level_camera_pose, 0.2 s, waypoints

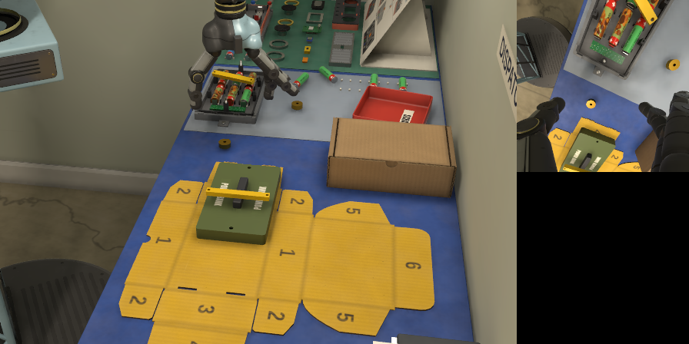R -53 691 1292, 1 100 -1, 97 0 25, 131, tips 0 -79 176, 30 120 161, 0 75 178, -30 120 161. Base. Camera 1610, 0 57 82, 100 0 0
R487673573501600499597500525131t500500500i500500500m500500500r500500500 B500500500

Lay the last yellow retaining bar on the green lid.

R486673585501600500600499504131t500501499i500505495m500501500r500505495
